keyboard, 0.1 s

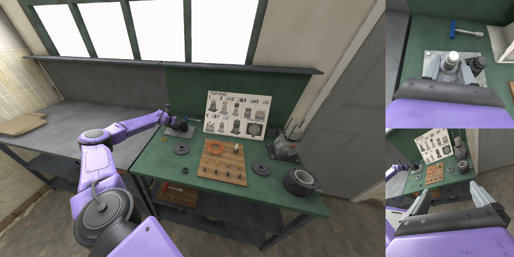R 383 214 -82, 4 50 87, 96 21 -17, 94. L -125 529 764, 29 64 71, 93 0 -37, 43. Head 43 38. Camera 611, 0 61 79, 100 0 0

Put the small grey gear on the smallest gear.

L> x16
